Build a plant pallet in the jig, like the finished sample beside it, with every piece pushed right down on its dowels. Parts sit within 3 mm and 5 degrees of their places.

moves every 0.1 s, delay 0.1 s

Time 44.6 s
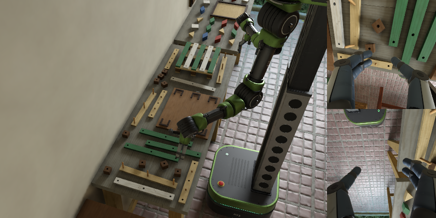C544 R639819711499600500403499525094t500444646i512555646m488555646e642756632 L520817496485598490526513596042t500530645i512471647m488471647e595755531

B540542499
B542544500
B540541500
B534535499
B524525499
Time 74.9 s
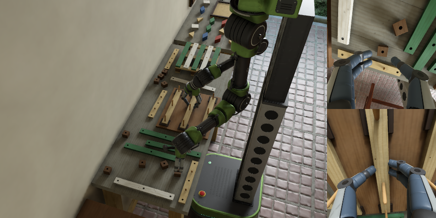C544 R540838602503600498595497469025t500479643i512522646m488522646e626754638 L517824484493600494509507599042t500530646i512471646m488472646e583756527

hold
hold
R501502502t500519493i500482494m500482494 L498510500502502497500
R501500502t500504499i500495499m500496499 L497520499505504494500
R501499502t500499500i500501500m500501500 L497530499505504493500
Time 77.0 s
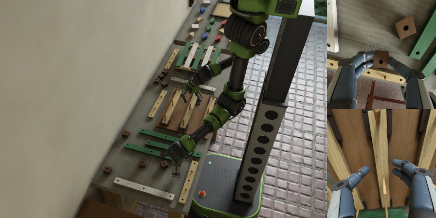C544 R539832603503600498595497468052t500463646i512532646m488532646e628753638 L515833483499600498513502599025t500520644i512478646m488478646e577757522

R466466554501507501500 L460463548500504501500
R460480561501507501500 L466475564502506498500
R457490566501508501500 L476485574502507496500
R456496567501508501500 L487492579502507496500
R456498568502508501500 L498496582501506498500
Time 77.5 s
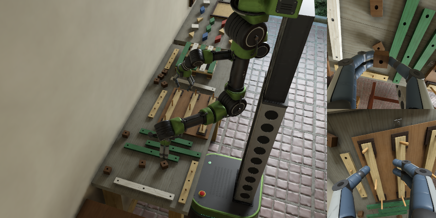C544 R526819623502600498591497460050t500465646i512533646m488533646e626755629 L500819501498600497518504598025t500520644i512478646m488478646e577757521

R457499568502507501500 L511499581
R457499568502507501500 L526500578501503500500
R458501568501507501500 L540500571501503501500
R457503567501507501500 L552500563501504501500
R461509562501507501500 L562500553
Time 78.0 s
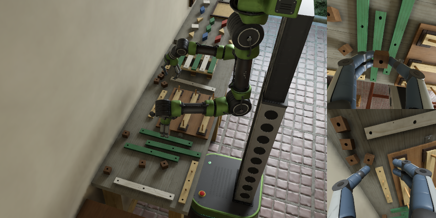C544 R508819651501600499587498450050t500465646i512533646m488533646e607757626 L504818533500600497524503597025t500520644i512478646m488478646e586756521

R467516552502507501500 L570500544500503500500
R477517537 L576500533500503500500
R488512521 L580500523500503500500
R495505508501501501500 L579500512501503500500
L573500503501503500500
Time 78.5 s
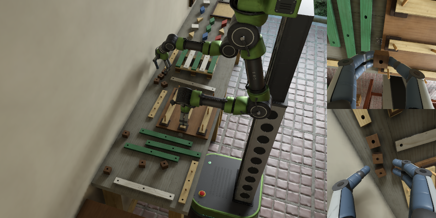C544 R495824670501600500583499444050t500465646i512533646m488533646e590755632 L531818551499600496529504596025t500520644i512478646m488478646e608750510

L556501498
L533502498t500470485m500528488
L514503499
L504502500
hold
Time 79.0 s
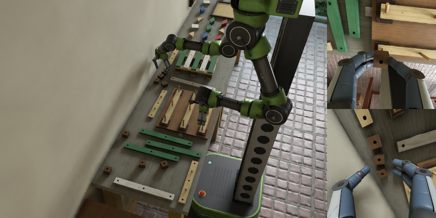C544 R495824671500600500582500443050t500465646i512533646m488533646e589755632 L551819552499600496531504595025t500520644i512478646m488478646e619742495

hold
hold
hold
hold
L501500500
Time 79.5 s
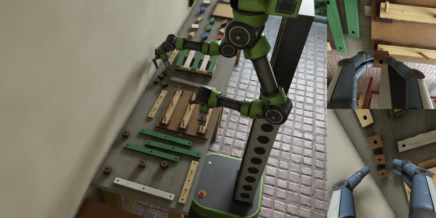C544 R494824671500600500582500443050t500465646i512533646m488533646e590755632 L552819552499600496531504595025t500520644i512478646m488478646e619742495

R501500500 L501502500500501500500
L502504500500502500500
L503506499
L503507499
L502508499
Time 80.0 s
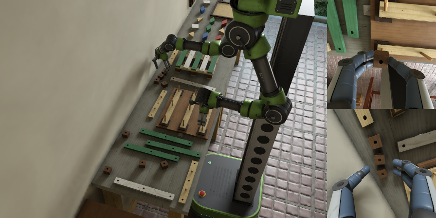C544 R495824671500600500582500443050t500465646i512533646m488533646e590755632 L552820552499600496533504594025t500520644i512478646m488478646e619742495

L501508500
L500507500
L501506500
L501504499
hold
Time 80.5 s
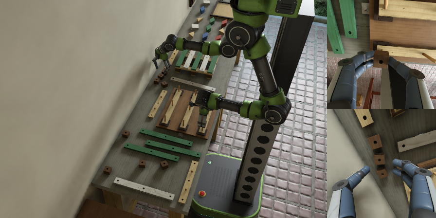C544 R495824671500600500582500443050t500465646i512533646m488533646e590755632 L552823552499600496533504594025t500520644i512478646m488478646e618743495

hold
Lt500471486i500528488
hold
L501500500
R502508500 L501505500
R502518500500501500500 L501511500
R503528500 L501517500
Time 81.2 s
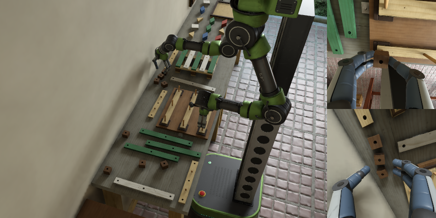C544 R495826671500600500582500443050t500465646i512533646m488533646e590755632 L552824552499600496533504594025t500521644i512478646m488478646e618743495

R502531500 L501521500
R502529499 L500521500
R501523499t500503500i500498500m500498500 L501520500t500475489i500524491m500524490
R501515500t500511500i500490500m500490500 L501514499t500489496i500510497m500511497
R501508500t500512500i500489500m500489500 L501507499t500501500i500499500m500499500
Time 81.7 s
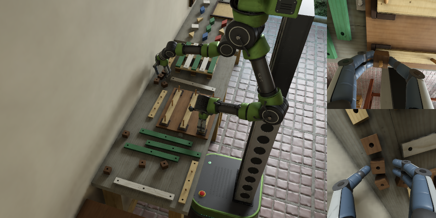C544 R495837671500600500582500442048t500467646i512532646m488532646e587755633 L552832552499600496533504594026t500521644i512478646m488478646e616744496

R501504500t500512500i500489500m500489500 L501501499t500502500i500498500m500498500
Rt500503499i500499500m500499500 Lt500502500i500497500m500497500
R501501499t500511496i500492498m500492498 L501498500t500503500i500497500m500497500
R501502499t500523489i500482493m500482493 Lt500505500i500496500m500496500
R501502500t500532483i500474489m500474489 L501499500t500505501
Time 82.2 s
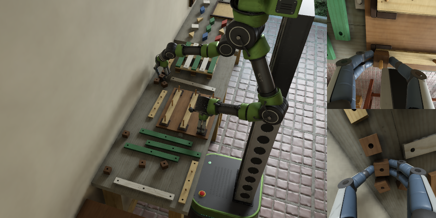C544 R495839671500600500582500442027t500478645i512523646m488523646e586754634 L552833552499600496533504594034t500525645i512474646m488474646e616744497

Rt500530485
Ri500474490m500474490
hold
hold
R503484498 L497485500t500501500i500499500
R506467495 L489472500
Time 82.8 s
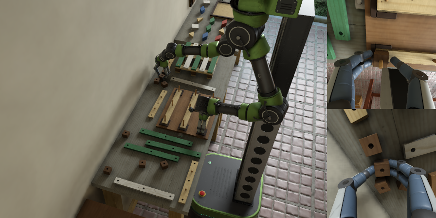C544 R495839671500600500582500442025t500480644i512522646m488522646e586754634 L552833552499600496533504594041t500529645i512472646m488472646e616744497

R515450486 L468470498
R528446475 L448479493
R542455463 L432490485
R551468454 L427495476
R556482449 L430498464499500500500
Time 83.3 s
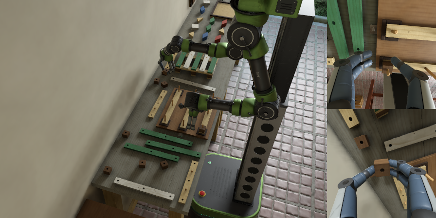C544 R504821663499600500582501442025t500480644i512522646m488522646e598756629 L535825550499600497533503594042t500530645i512471646m488472646e612748507

R559491446499498499500 L435498454499499500500
R560496445499493499500 L443499444499494500500
R561498445499488498500 L450499438500487500500
R561499446499484498500 L457499435500477500500
R560500447498482497500 L464499433501468500500
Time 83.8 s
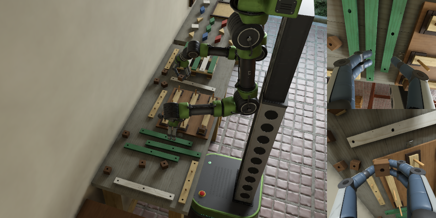C544 R527818641501600500586500449025t500480644i512522646m488522646e625755624 L511824530500600497525503597042t500530645i512471646m488472646e593755521

R555500452498483498500 L471499431501461501500
R547500458498485498500 L480500430501459501500
R531501472 L489500434501461501500
R516503485499495499500 L495500442500467501500
L499500461500477500500
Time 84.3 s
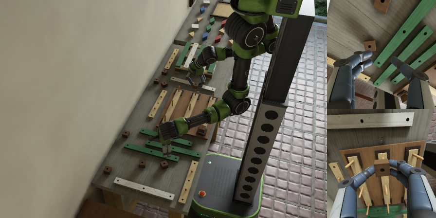C544 R546818625503600499595497468025t500480644i512522646m488522646e645748632 L501824502500600500475500597042t500530645i512471646m488472646e582757524

hold
hold
hold
hold
hold
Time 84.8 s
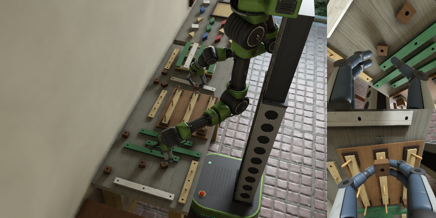C544 R547819624504600499595496468025t500480644i512522646m488522646e646748633 L500824495500600500460500592042t500530645i512471646m488472646e580757523

Rt500528487i500473489m500473489
R501501500
R501503500500499500500
R501506500
R501507500
R501507500
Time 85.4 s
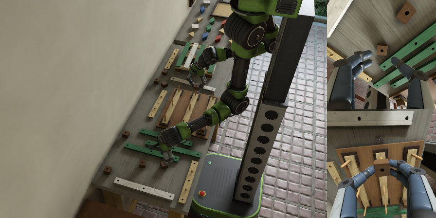C544 R547820624504600499595496469025t500480644i512522646m488522646e646748633 L500824495500600500460500592042t500530645i512471646m488472646e580757524

R501507500
R500507500
R500507500
R500505500
hold
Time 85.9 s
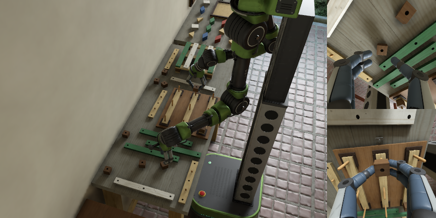C544 R547823624504600499595496469025t500480644i512522646m488522646e645748633 L501824495500600500460500592042t500530645i512471646m488472646e580757524

R501501500
hold
hold
R501506500
R501512500 L500501500
R501519500 L500511500
